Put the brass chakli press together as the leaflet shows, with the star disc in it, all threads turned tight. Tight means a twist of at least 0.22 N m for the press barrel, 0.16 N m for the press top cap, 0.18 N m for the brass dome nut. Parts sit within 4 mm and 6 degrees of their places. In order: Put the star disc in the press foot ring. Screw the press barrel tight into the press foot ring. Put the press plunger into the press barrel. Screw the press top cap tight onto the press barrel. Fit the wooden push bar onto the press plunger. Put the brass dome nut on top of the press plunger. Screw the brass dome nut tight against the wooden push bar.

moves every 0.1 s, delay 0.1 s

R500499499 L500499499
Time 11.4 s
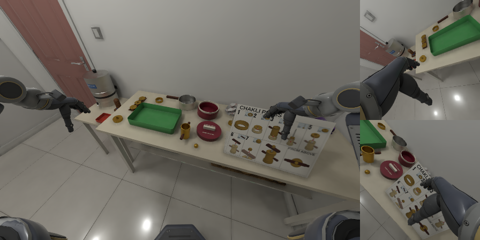C543 R595586335500600500498500600096t515488623i521606624m504606625r487607622l472604602e622586257 L392588346500600500501500400096t515512623i521394624m504394625r487393622l472396602e372558247 E499543

R500497499 L500497499
R500492499e500493501 L500492499e500493501
R500486499e500486500 L500485499e500485500
R500479498e500480501 L500479498e500480501
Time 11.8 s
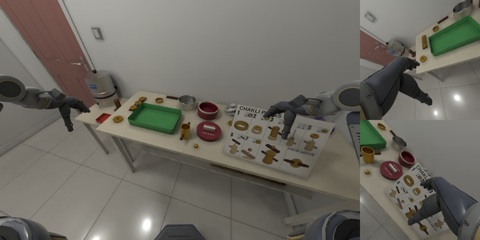C543 R595585335500600500498500600096t515488623i521606624m504606625r487607622l472604602e622587257 L391587346500600500501500400096t515512623i521394624m504394625r487393622l472396602e372559247 E499543

R500474498e501477502 L500475498e500478502
R500476499e500477502 L500476499e500479502
R500479499e500479501 L501478499e500479501
R501481499e500481500 L501481499e500481501
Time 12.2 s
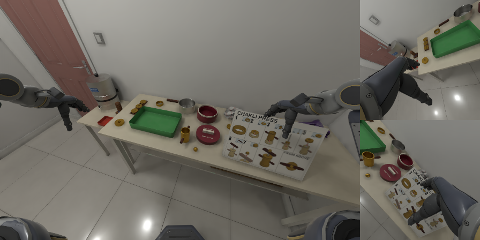C543 R595584335500600500498500600096t515488623i521606624m504606625r487607622l472604602e622586258 L391586346500600500501500400096t515512623i521394624m504394625r487393622l472396602e372559248 E499543

R501481499e500481500 L500481499e500482501
R500480499e500480501 L500479499e500480501
R500480499e500481501 L500479499e500480501
R500482499e499482500 L500482499e500482501
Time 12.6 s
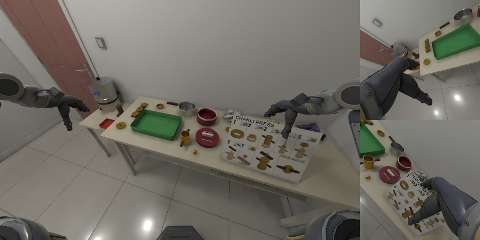C543 R595584335500600500498500600096t515488623i521606624m504606625r487607622l472604602e622586257 L392586346500600500501500400096t515512623i521394624m504394625r487393622l472396602e372558248 E499543

R500480499e499480500 L500480499e500480501
R500479498e500480500 L500479499e500479500
R500484498e499483499 L500484498e500482500
R500491499e499490498 L500491498e500489500
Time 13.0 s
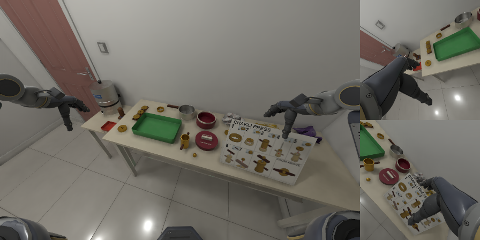C543 R595584335500600500499500600096t515488623i521606624m504606625r487607622l472604602e622586257 L391586346500600500501500400096t515512623i521394624m504394625r487393622l472396602e372559248 E499543

R500497499
hold
hold
hold
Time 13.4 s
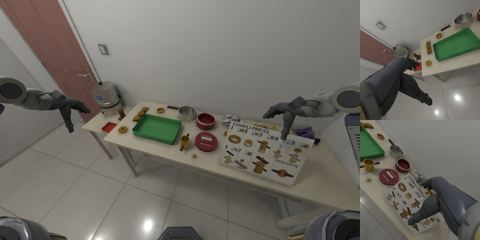C543 R595586335500600500499500600096t515488623i521606624m504606625r487607622l472604602e622587257 L391588346500600500501500400096t515512623i521394624m504394625r487393622l472396602e372559247 E499543

hold
E508502
E531509
E559517
E577522
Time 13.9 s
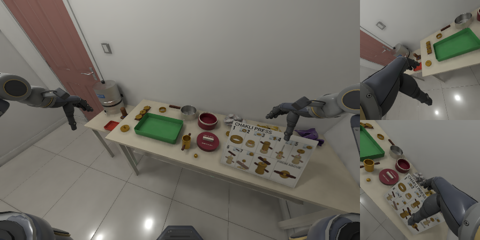C543 R599586331500600500502500600096t515488623i521606624m504606625r487607622l472604602e623586252 L396588351500600500497500400096t515512623i521394624m504394625r487393622l472396602e373558252 E501543

E573521
E549514
hold
hold
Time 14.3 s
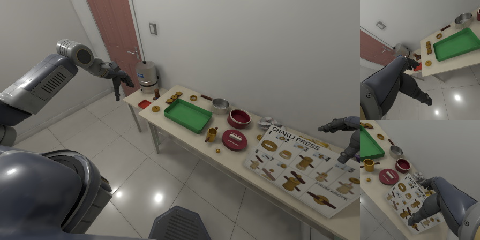C548 R624584298500600500532500595096t515488623i521606624m504606625r487607622l472604602e624585216 L436586377500600500468500405096t515512623i521394624m504394625r487393622l472396602e385557290 E518548

hold
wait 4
Lr500502500
Li501500500m501500500r500520501l501508504
Li502500500r501551487l503537506
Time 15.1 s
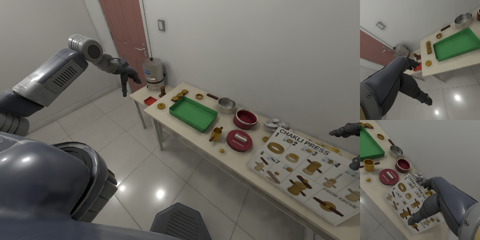C549 R626584295500600500535500594096t515488623i521606624m504606625r487607622l472604602e623584212 L441586379500600500465500406096t515512623i521394624m504394625r487394622l472396602e387557293 E520549

Li502500500m502500500r502562457l507561486
Lr502540448l506552460
Lr502514464l504525456
Lr501501487
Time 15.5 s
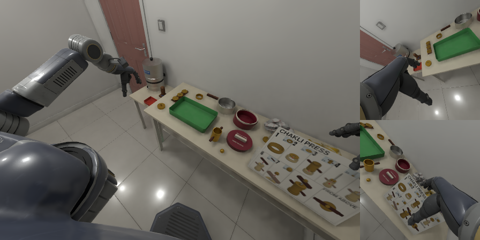C549 R626584295500600500535500594096t515488623i521606624m504606625r487607622l472604602e623584212 L441586379500600500465500406096t515512623i523395624m506394625r489459582l478458589e387557293 E520549

hold
Lr500499496l500500495
Rr500499500 Ll500499497
Ri501500500m501500500r500480501l501492504 Lr500500498l500500498
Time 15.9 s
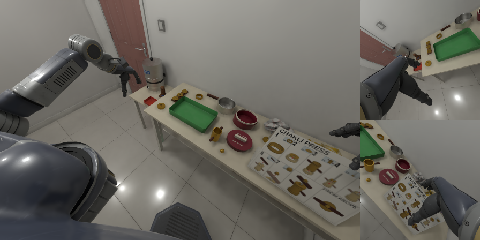C549 R626584295500600500535500594096t515488623i521606624m504606625r487607622l472604602e623584212 L441586379500600500465500406096t515512623i523394624m506394625r490460569l479462562e387557293 E520549

Ri502500500m502500500r501448487l503463506 Ll500500499
Ri502500500r502438457l507439486
Rr502460447l506448460
Rl504475456
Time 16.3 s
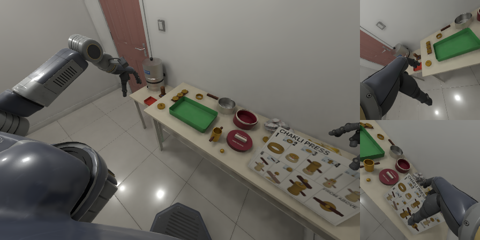C549 R626584295500600500535500594096t515488623i523605624m506606625r488553606l475563607e623584212 L441586379500600500465500406096t515512623i523394624m506394625r490460566l478461560e387557293 E520549

Rr501499488l500497475
Rr500500498l501500492
R498501499500498500500t500504501i500493501m500496500r500500497l500500495 L499502499500499500500t500496501i500507501m500504500
R489507500500491500500t500512501i500486501m500488500l500500496 L496512500500491500500t500488501i500508501m500512500
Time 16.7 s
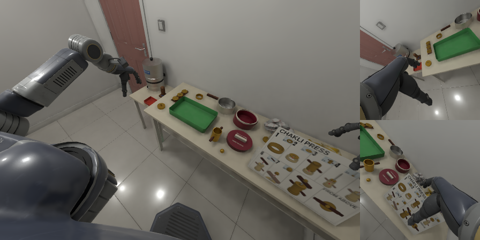C549 R626584295500600500535500594096t515488623i523606624m506606625r490540570l479539564e623584212 L441586379500600500465500406096t515512623i523394624m506394625r490460566l478461560e387557293 E520549

R478516501500482500500i501493501m500488500 L491525500500482500500t500492501i501507501m500512500
R468523502500473500500t500506500i501496500m500495500 L486537501501475500500t500494500i501505500m500505500e498507496
R461528503500467500500t500502500i500501500 L483544502501470500500t500496500i500505500m500503500e499508499
R458530503501465500500t500509501i500494500m500496500r500500499l501500499e493514503 L483547503500467500500t500490501i500504500m500504500r500500499e503511506
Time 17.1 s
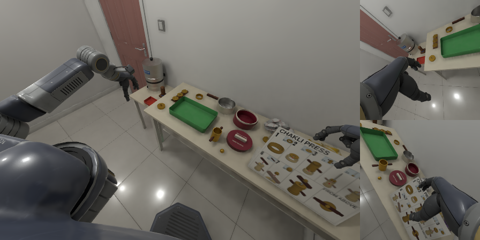C549 R618590295500600500510500600081t515499624i524595626m506595625r490540566l478539560e621591212 L437596379500600500489500401083t515502624i524404626m506405625r490460566l478461560e386559292 E520549

R458531504501465501500t500503500i500498500m500497500r501500500l501500500e489522506 L483548503500466500500t500498500i500501500m500502500e506515511
R459531503500465501500t500508500i500497500m500496500r500500499l500500499e487524513 L483548502500466500500e508519515
R458531503500465500500t500497500i500501500m501499500r500500501l500500501e489518514 L483547502501466500500e511522517
R458531503500465500500t500497500l500500501 L483548503501467501500e514524519
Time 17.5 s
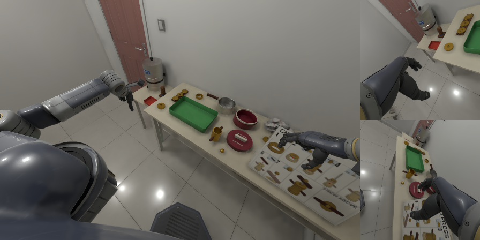C549 R599604298500600500457500591072t515505625i524591626m506592625r490540566l479539559e616600215 L430617381500600499538499407075t515498625i524407626m506408625r490460566l478461559e388565295 E520549

R458530503500465500500l501500500 L483548502500467501500e517526520
R459530503500465500500 L483547502500466500500e520528520
R459531503500465501500r500500499 L483547502500466500500e523528520
R459530503500465501500 L483547503500467500500e526528520
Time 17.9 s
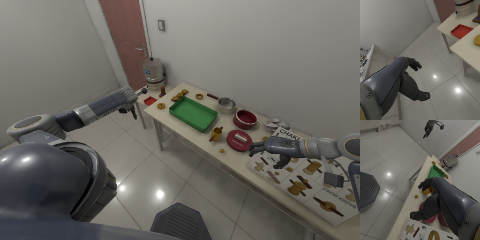C549 R581618299501600500417501556074t515502625i524592626m507591625r490540567l479539560e613605223 L422639382500600500578500438076t515499624i524407626m506407625r490460566l478461559e395577303 E520549

R459530503500465500500 L484546503500469501500e528526519
R459530503501465500500 L488538501500476501500e524520515
R459530503501465501500 L493528499501485500500e518514511
R459530503500466501500 L497514499501492500500e510508505
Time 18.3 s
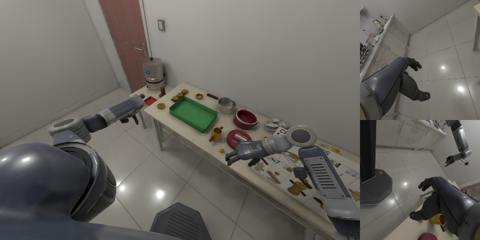C549 R563631301500600500400500505074t515502625i524592626m507591625r490540566l479539559e611607235 L415659384500600499598500478076t515499624i524407626m506407625r490460566l478461559e406587310 E520549

R459530503500466500500
R459530503501465500500
R461529503501466500500
R467525503501472500500
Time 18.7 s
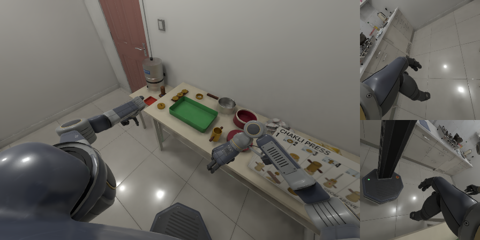C549 R544645303500600499411500454074t515502625i524592626m507591625r490540566l479539559e604606254 L415662384500600500599500485076t515499624i524407626m506407625r490460566l478461559e408589311 E520549

R475518502501478500500
R486509500500488501500 L501499498
hold
R501500498
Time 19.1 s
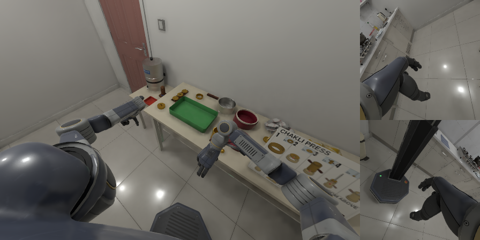C549 R533653304500600499431500427074t515502625i524592626m507591625r490540566l479539559e595605267 L415663383500600500599500485076t515499624i524407626m506407625r490460566l478461559e409589311 E520549

R501500498501500500500
hold
R500499499
hold
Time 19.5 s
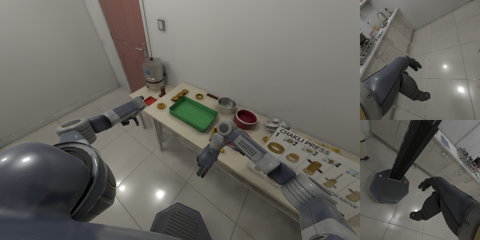C549 R533653304500600500431500427074t515502625i524592626m507591625r490540566l479539559e595605267 L415662384500600500599500485076t515499624i524407626m506407625r490460566l478461559e408589311 E520549

R501499498 L501498498
hold
R501499498
hold
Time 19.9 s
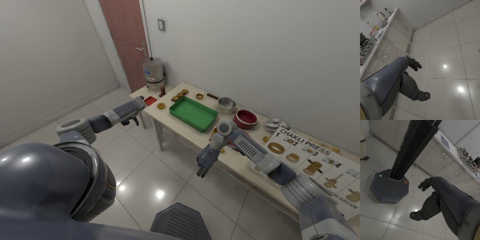C549 R533653304500600500431500427074t515502625i524592626m507591625r490540566l479539559e595605266 L415662383500600500599500485076t515499624i524407626m506407625r490460566l478461559e408589311 E520549

hold
hold
B502501498
B507506493
B515512485
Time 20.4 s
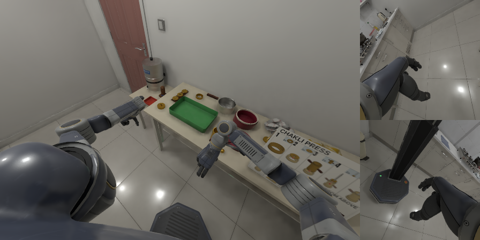C549 R533653304500600500431500427074t515502625i524592626m507591625r490540566l479539559e595605267 L415662383500600500599500485076t515499624i524407626m506407625r490460566l478461559e408589311 E520549

R500500501 L500501501 B524517477
B532522471
B539527465
B544531459
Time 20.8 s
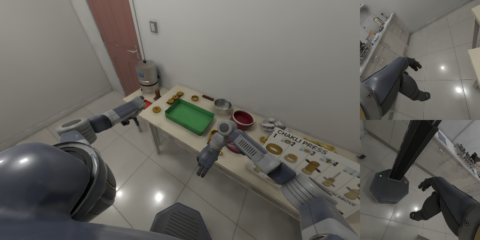C549 R533653305500600500431500427074t515502625i524592626m507591625r490540566l479539559e595605268 L415662384500600500599500485076t515499624i524407626m506407625r490460566l478461559e409589313 E520549

B549534454
B552536451
B554537449
B555538448
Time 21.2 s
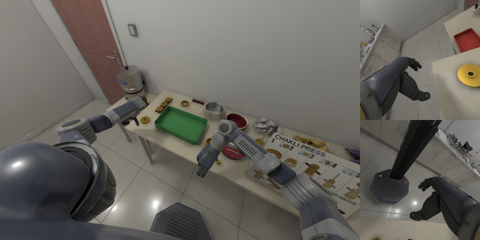C549 R533653305500600500431500427074t515502625i524592626m507591625r490540566l479539559e595605267 L415662384500600500599500485076t515499624i524407626m506407625r490460566l478461559e409589312 E520549

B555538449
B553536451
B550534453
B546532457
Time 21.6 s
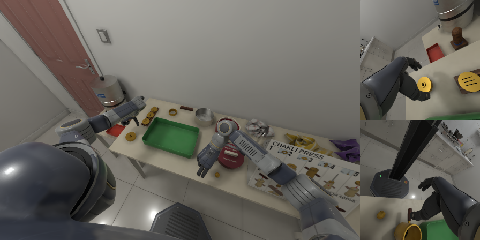C549 R534653304500600500431500427074t515502625i524592626m507591625r490540566l479539559e595605266 L415663383500600500599500485076t515499624i524407626m506407625r490460566l478461559e409589310 E520549

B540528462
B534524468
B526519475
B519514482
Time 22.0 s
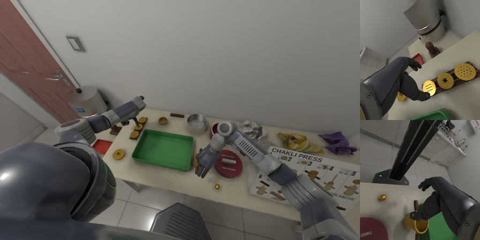C549 R534653303500600500431500427074t515502625i524592626m507591625r490540566l479539559e595605265 L415663383500600500599500485076t515499624i524407626m506407625r490460566l478461559e408589310 E520549

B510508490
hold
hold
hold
